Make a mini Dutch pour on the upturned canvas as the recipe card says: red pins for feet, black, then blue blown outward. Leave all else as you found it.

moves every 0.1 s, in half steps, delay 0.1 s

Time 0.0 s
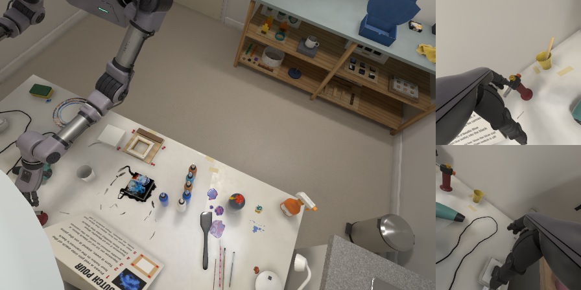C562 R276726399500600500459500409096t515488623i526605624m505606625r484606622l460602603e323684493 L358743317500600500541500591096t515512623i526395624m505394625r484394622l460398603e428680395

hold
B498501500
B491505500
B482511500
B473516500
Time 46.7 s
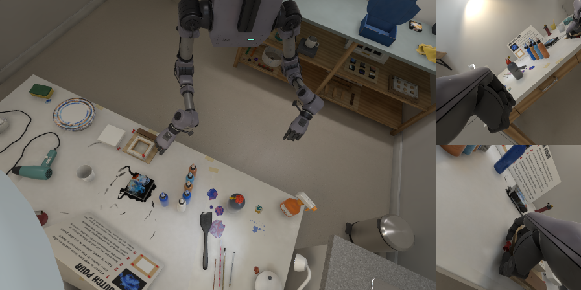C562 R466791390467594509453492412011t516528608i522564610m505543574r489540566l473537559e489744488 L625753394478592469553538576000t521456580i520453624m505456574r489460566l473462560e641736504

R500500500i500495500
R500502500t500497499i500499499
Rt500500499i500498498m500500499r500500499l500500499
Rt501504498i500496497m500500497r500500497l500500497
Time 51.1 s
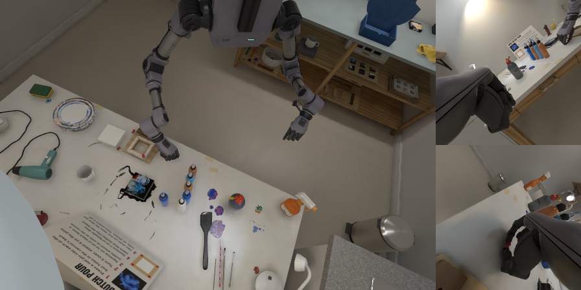C562 R476791374495594466593492465007t515530608i522559609m505545563r488543556l472540550e450732476 L624753394478592469553538576000t521456580i520453624m505456574r489460566l473462560e641736504

hold
hold
hold
R501502498t503507498i499494498
hold
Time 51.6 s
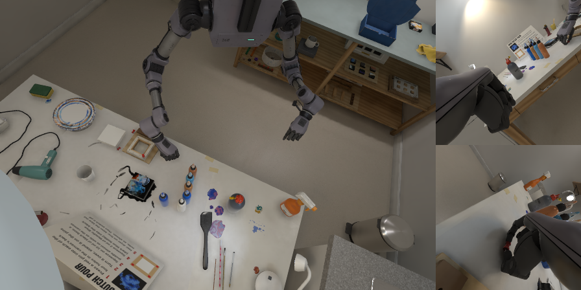C562 R476791374495594466593492465007t515530608i522559609m505545563r488543556l472540550e450732476 L624753394478592469553538576000t521456580i520453624m505456574r489460566l473462560e641736504

hold
R502502501
hold
Rt502505498i500496498
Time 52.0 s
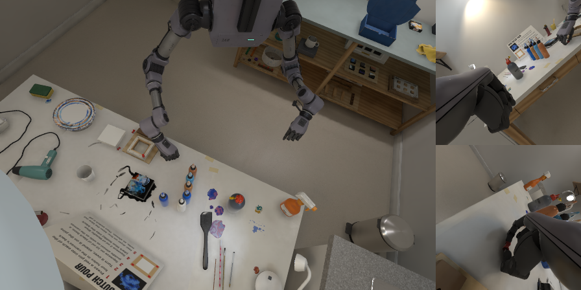C562 R476791374495594466593492465007t515530608i522559609m505545563r488543556l472540550e450732476 L624753394478592469553538576000t521456580i520453624m505456574r489460566l473462560e641736504

Rt501502499i500498499
Rt500499500i500501500
hold
Rt500499500i500501500
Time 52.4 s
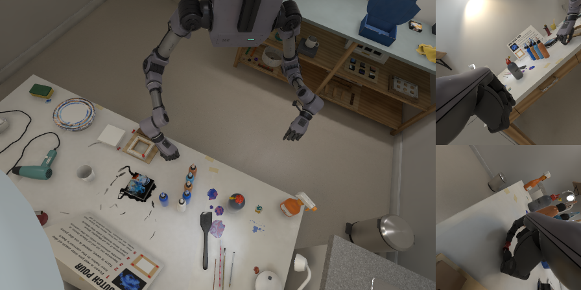C562 R476791374495594466593492465009t515529608i522560609m505545563r488543556l472540550e450732476 L624753394478592469553538576000t521456580i520453624m505456574r489460566l473462560e641736504

Rt500499500i500501500
Rt500497500i500503500
Rt501492502i501509501m500499503r500499503l500499503
Rt501490502i501513501m500499507r500498506l500499504
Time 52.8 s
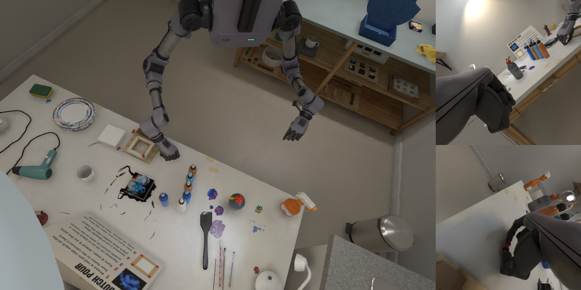C562 R476791374495594466593492465013t515526608i522563609m505544564r488542556l472540551e450732476 L624753394478592469553538576000t521456580i520453624m505456574r489460566l473462560e641736504

Rt501490502i501512501m500498507r500497507l500499505
Rt501492501i501508500m500500506r500499506l500499505
Ri500500499m500500505r500500504l500499504
Rt501500501i500499500r500500503l500499503
